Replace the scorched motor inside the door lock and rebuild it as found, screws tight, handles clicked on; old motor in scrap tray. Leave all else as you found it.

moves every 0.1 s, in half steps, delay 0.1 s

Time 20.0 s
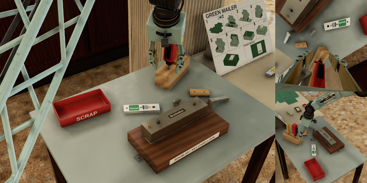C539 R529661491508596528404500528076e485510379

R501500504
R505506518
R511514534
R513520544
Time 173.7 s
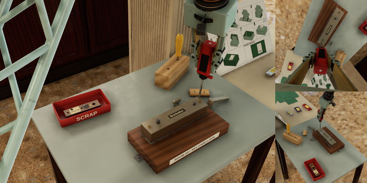C539 R556630448514596525418497557041e491480345

hold
hold
R498506501499500498500
R498512501501500497500
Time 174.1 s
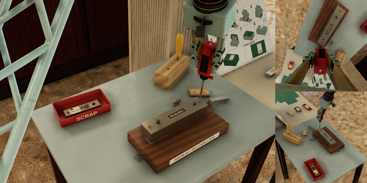C539 R556630448515595526418498557041e491480345

R498516501
R498516497
R499512498
R500512500
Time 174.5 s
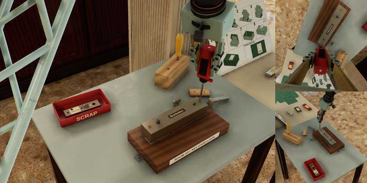C539 R556633448517595527418499557041e491481347

hold
hold
hold
R498514501
